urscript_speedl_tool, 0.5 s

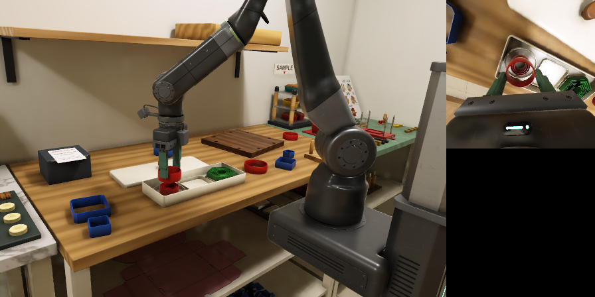R -123 331 839, 0 100 0, 32 0 95, 63. Base. Camera 1270, 2 30 95, 100 -6 0

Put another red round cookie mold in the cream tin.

speedl(in_tool([0.000, 0.000, 0.014, 0.00, 0.00, 0.00]), a=5)
rq_move(120)
set_base([0.000, 0.000, 0.000])
